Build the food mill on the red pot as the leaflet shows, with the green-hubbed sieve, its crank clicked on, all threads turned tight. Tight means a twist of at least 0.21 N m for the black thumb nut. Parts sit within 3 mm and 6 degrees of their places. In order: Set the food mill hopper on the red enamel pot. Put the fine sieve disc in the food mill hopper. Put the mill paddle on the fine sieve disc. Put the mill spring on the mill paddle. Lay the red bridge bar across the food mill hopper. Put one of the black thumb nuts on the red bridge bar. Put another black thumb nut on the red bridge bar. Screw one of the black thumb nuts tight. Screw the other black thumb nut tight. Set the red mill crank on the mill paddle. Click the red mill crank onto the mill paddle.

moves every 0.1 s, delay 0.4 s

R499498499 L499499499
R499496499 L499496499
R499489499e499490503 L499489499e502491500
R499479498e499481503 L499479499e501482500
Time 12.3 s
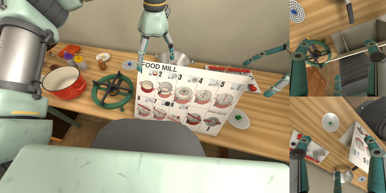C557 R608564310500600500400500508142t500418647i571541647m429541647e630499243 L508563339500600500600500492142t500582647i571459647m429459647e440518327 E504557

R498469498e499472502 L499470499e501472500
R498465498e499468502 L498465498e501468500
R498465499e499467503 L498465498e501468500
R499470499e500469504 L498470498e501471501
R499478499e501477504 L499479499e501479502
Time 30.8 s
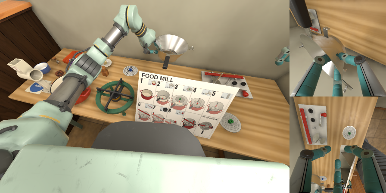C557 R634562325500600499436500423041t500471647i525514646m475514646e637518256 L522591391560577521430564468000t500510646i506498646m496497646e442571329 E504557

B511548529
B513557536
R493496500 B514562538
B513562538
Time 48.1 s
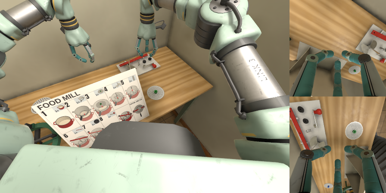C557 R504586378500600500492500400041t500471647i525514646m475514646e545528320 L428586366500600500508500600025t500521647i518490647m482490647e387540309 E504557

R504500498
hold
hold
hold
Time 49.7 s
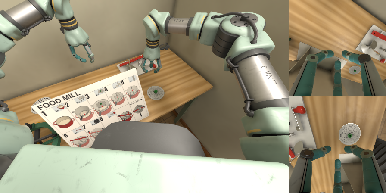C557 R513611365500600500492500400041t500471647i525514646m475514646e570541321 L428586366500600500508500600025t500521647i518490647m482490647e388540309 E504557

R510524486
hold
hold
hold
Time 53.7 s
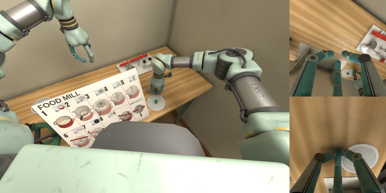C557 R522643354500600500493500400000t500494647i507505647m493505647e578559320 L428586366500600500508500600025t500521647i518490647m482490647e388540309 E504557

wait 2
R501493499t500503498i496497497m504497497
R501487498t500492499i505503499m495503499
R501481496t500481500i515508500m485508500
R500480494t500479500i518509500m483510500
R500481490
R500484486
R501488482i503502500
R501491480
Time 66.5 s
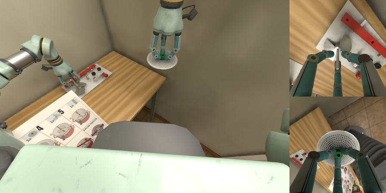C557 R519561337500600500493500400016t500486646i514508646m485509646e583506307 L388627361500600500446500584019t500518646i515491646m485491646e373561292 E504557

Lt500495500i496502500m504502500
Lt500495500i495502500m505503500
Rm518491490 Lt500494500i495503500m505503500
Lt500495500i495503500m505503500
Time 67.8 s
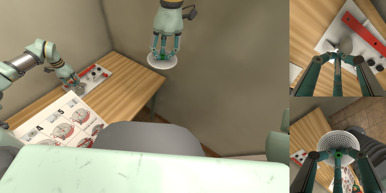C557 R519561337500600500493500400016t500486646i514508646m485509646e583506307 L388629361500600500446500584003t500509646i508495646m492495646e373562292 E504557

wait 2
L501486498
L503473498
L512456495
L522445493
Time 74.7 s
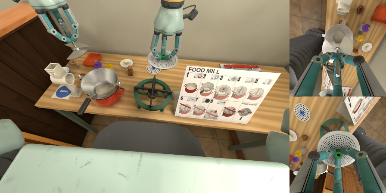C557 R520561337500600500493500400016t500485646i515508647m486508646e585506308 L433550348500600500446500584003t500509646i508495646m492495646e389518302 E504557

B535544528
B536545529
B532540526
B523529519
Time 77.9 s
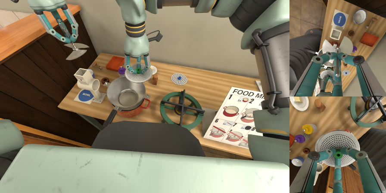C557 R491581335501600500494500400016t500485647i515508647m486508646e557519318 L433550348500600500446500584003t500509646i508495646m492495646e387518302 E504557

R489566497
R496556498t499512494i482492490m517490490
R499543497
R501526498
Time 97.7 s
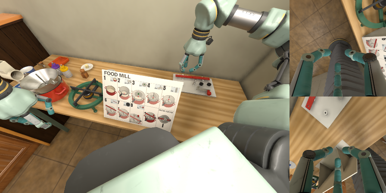C552 R561586364499600500501500400031t500476647i520512647m479512647e615535317 L408588293500600500521500598043t500530646i525485646m474485647e362540240 E476552

R545545534501487500500
R545545533500487499500
R545545533501487499500e485509517
R544544533501487499500e482511518
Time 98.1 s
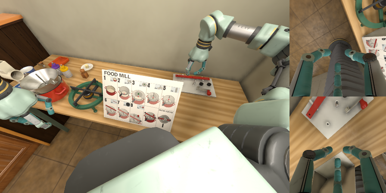C552 R574601374499600500515500401032t500476647i521512647m479512647e616540317 L408588293500600500521500598043t500530646i525485646m474485647e362540240 E476552

R541541532501488500500
R535534526501490500500
R527526520501492500500
R517515512
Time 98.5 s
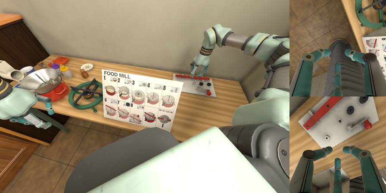C552 R588615385500600499528499404032t500476647i521512647m479512647e613544321 L408588293500600500521500598043t500530646i525485646m474485647e362539240 E476552

hold
R503501501
hold
hold
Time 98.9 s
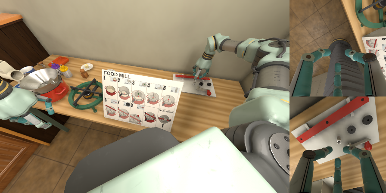C552 R599626393499600499538499408032t500476647i521512647m479512647e608548326 L408588293500600500521500598043t500530646i525485646m474485647e362539240 E476552

hold
R500506499500500499500
R500515500
R500524500
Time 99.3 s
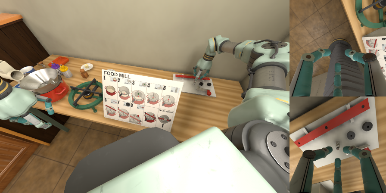C552 R601628394500600500540500408032t500476647i521512647m479512647e607549326 L408588293500600500521500598043t500530646i525485646m474485647e362539240 E476552

R500528499t500501500i499500500m501500500
R500526499t500504498i495497498m505497498
R500521498t500502500i498499500m502499500
R500512498t500503499i496498499m504498499
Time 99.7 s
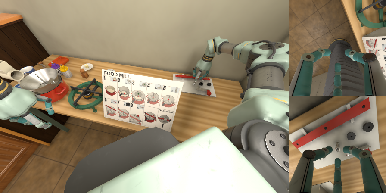C552 R601631395500600500540500408032t500476647i521512647m479512647e606550327 L408588293500600500521500598043t500530646i525485646m474485647e362539240 E476552

R499505498t500505498i494496497m506497497
Rt500500501i501501501m499501501
Rt500501501i499499501m501499501
Rt500502502i499500502m500500502
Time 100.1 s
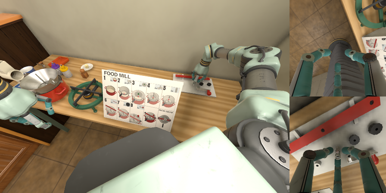C552 R601639395500600500540499408026t500478646i518510646m482510646e604554328 L408588293500600500521500598043t500530646i525485646m474485647e362539240 E476552

Rt500504501i497498501m503498501
Rt500505500i496498500m504498500
Rt500506500i495497500m504498500
Rt500506500i495497500m505497500
Rt500503500i495497500
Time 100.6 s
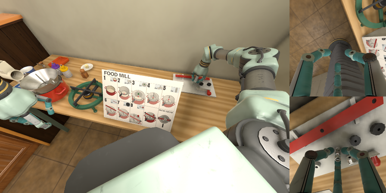C552 R601640395500600500540500408020t500482647i516509647m484509646e604555329 L408588293500600500521500598043t500530646i525485646m474485647e362539240 E476552

Rt500503498i496498497m504497497
Rt500506496i492496494m508495494
Rt500509494i489494492m512493492
Ri490494494m511494494
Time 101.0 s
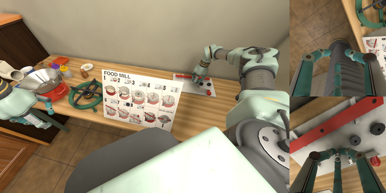C552 R601640395500600500540500408012t500487648i512507648m487508647e604555329 L408588293500600500521500598043t500530646i525485646m474485647e362539240 E476552

Rt500508496i490495495
hold
hold
hold
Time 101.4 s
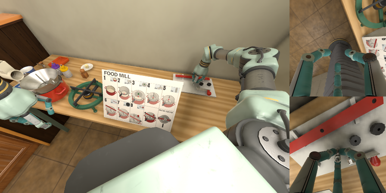C552 R601640395500600500540500408010t500488646i511506646m488507646e604555329 L408588293500600500521500598043t500530646i525485646m474485647e362539240 E476552

R499487498 L500499498500492500500
R497475498 L500499498500484500500
R483464499 L500499498500473500500
R468459499 L499499498500465500500
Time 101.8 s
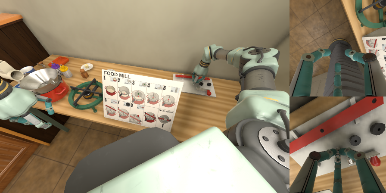C552 R601640395500600500540500408010t500488646i511506646m488507646e604555329 L408588293500600500521500598043t500530646i525485646m474485647e362539240 E476552

R451458500 L499499499500459500500
R441460500 L499499499500457500500
R436462501 L499499499500456500500
R434463501 L499500499500456500500
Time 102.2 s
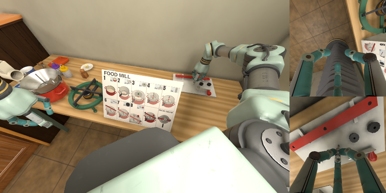C552 R597632395500600500540500408010t500488646i511506646m488507646e605550328 L408588293500600500499500600043t500530646i525485646m474485647e362541240 E476552

R434463500 L499499498500455500500
R433463500 L500499498500455500500
R434463500 L500499498500455500500
R434463500e461478518 L500499499500455500500
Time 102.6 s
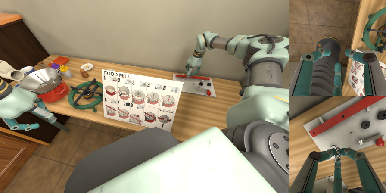C552 R579620396501600500540500408010t500488646i511506646m488507646e602544330 L408588293500600500454500589043t500530646i525485646m474485647e362543241 E476552

R434463500 L500500499500456500500
R434463500 L500499499500456500500
R434463500t500507497i490496495m511493494 L500499498500456500500
R434463500 L500499498500457500500
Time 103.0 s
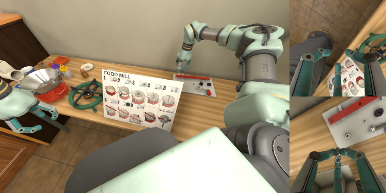C552 R559609397501600500540500408010t500488646i511506646m488507646e593538335 L408588293500600500419500558043t500530646i525485646m474485647e362545242 E476552

R435464500 L500499498500463500500
R439466500 L500499499500470500500
R448471500 L500499499500481500500
R460478499
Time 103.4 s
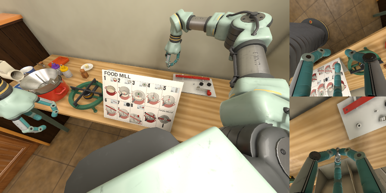C552 R539599397501600500540500408010t500488646i511506646m488507646e580532340 L408588293500600500401500515043t500530646i525485646m474485647e363548242 E476552

R475485499
hold
hold
hold
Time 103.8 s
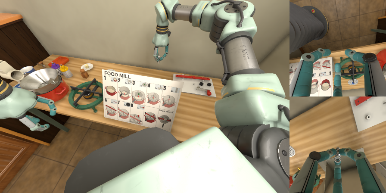C552 R522590398501600500540499408010t500488646i511506646m488507646e566527343 L408589293500600500401500489043t500530646i525485646m474485647e363550243 E476552

hold
R500499498i490496495m512494493
B500501500
B504507504
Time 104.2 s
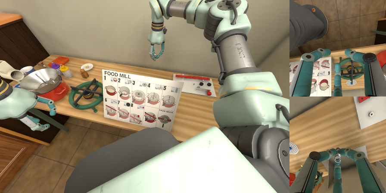C552 R519588398500600500540500408010t500488646i511506646m488507646e563526343 L408588293500600500401500488043t500530646i525485646m474485647e363550243 E476552

B511518510
B518532518
B524543524
B529551529
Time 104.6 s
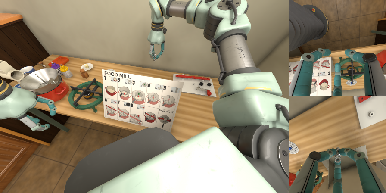C552 R518588398500600500540500408010t500488646i511506646m488507646e562526343 L408588293500600500401500488043t500530646i525485646m474485647e362550243 E476552

B531555531
B530555531
L505496498500500501500 B527549528
L507496497 B522540523
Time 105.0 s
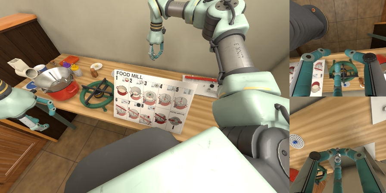C552 R517588398500600500540500408010t500488646i511506646m488507646e560526343 L406589293500600500401500488043t500530646i525485646m474485647e361550242 E476552

B515528516
L507497499 B508514508
B506505504
B511503505
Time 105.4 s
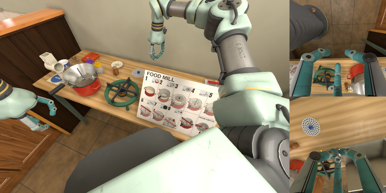C552 R520588398501600500540499408010t500488646i511506646m488507646e566526342 L409589293501600500401501488043t500530646i525485646m474485647e365549243 E476552

B520506510
B530510514
B539514519
B546517521
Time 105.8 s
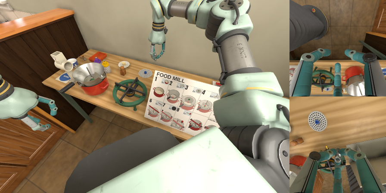C552 R519587398500600500540500408010t500488646i511506646m488507646e564526344 L409588293499600500401499488043t500530646i525485646m474485647e363549245 E476552

B549518523
B550518523
B548517523
B544516522
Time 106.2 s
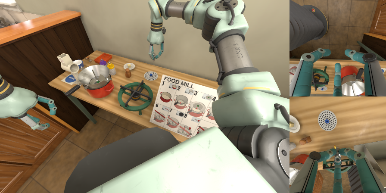C552 R517588399500600500540499408010t500488646i511506646m488507646e561527344 L407589294500600500401500488043t500530646i525485646m474485647e362550243 E476552

B539514519
B532512515
B523508511
B513504507
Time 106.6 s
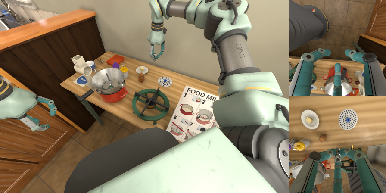C552 R519588398501600500540499408010t500488646i511506646m488507646e564526342 L408589292500600500401500488043t500530646i525485646m474485647e363550242 E476552

hold
hold
hold
hold
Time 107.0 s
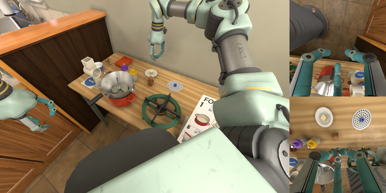C552 R519588397501600500540499408010t500488646i511506646m488507646e566526341 L408589292500600499401500488043t500530646i525485646m474485647e365549241 E476552

hold
hold
hold
hold
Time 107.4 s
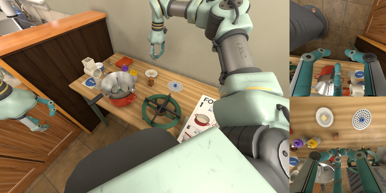C552 R518587398500600500540500408010t500488646i511506646m488507646e563526344 L408588293499600500401499488043t500530646i525485646m474485647e362550244 E476552

hold
hold
hold
hold
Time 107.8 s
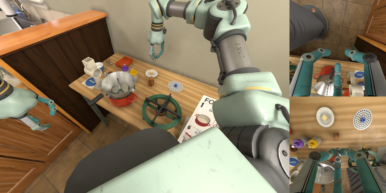C552 R519588398501600500540499408010t500488646i511506646m488507646e564526343 L408589293500600500401500488043t500530646i525485646m474485647e363550243 E476552

hold
R491500493
R480500487500501500500
R464502479
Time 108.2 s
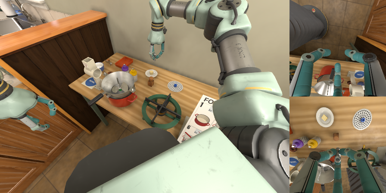C552 R519588398500600500540500408010t500488646i511506646m488507646e563526343 L408588293500600500401500488043t500530646i525485646m474485647e363550243 E476552

R452503473500502500500
R442505469
R437505467500502500500
R436505466
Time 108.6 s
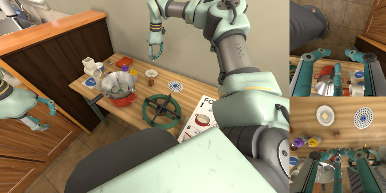C552 R514588396500600500539500408010t500488646i511506646m488507646e561526343 L408588293500600500401500488043t500530646i525485646m474485647e363550243 E476552

R436505465500502501500t499507497i490497496m512494494
R436505465500502501500
R437505465500502501500
R438505466500502500500
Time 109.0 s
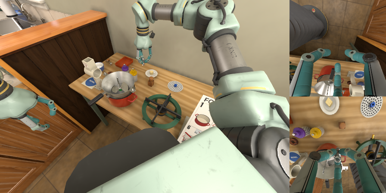C552 R496590387501600500538499407010t500488646i511506646m488507646e552526344 L408588293500600500401500488043t500530646i525485646m474485647e363550243 E476552

R441505468500502500500
R450504473
R462503478
R477501486500501501500
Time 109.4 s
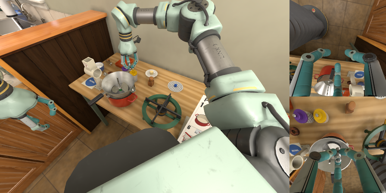C552 R476592377500600500536500407010t500488646i511507646m488507646e538527344 L408588293500600500401500488043t500530646i525485646m474485647e363550243 E476552

hold
hold
hold
hold
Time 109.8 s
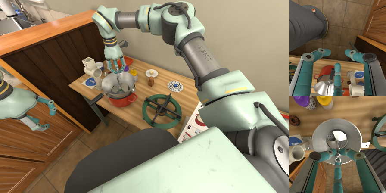C552 R462594370501600500534499406010t500488646i511507646m488507646e527528342 L408589293500600500401500488043t500530646i525485646m474485647e364550243 E476552

hold
hold
hold
R503499499
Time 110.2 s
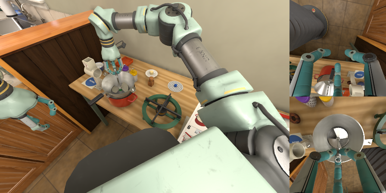C552 R460594369500600500534500406010t500488646i511507646m488507646e526529342 L408588293500600500401500488043t500530646i525485646m474485647e363550243 E476552

R504499500
hold
hold
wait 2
R502502498
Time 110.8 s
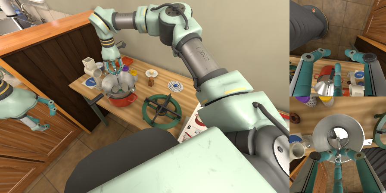C552 R461594370500600500534500406010t500488646i511507646m488507646e526529342 L408588293500600500401500488043t500530646i525485646m474485647e363550243 E476552

R502505497
R502509497
R502511498
R502517498
R502523499
R502529499
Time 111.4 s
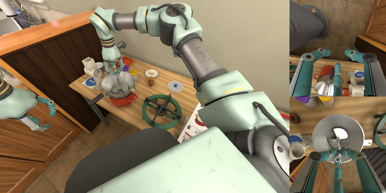C552 R461595369500600500534500406010t500488646i511507646m488507646e526529342 L408589293500600500401500488043t500530646i525485646m474485647e363550243 E476552

R502533499
R501536499
R501536499
R501534499501500500500
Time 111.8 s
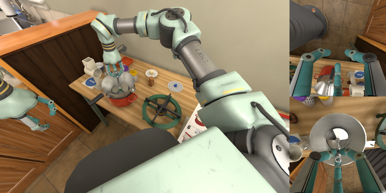C552 R461600369500600500534500406010t500488646i511507646m488507646e527533343 L408588293500600500401500488043t500530646i525485646m474485647e363550243 E476552

R502529499
R502519499
hold
R502503499
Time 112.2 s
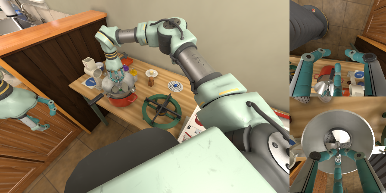C552 R461611369500600499534499406010t500488646i511507646m488507646e526540344 L408588293500600500401500488043t500530646i525485646m474485647e363550243 E476552

hold
hold
hold
Rt499505498i492497496m510496495
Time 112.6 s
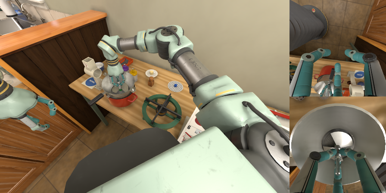C552 R461618369500600500534500406010t500488646i511507646m488507646e526543344 L408588293500600500401500488043t500530646i525485646m474485647e363550243 E476552

Rt500502500i497499499m503498499
Rt500499500i501500500m499500500
Rt500498500i502501500m498501500
Rt500497500i503502500m497502500
Rt500496500i504502500m497502500
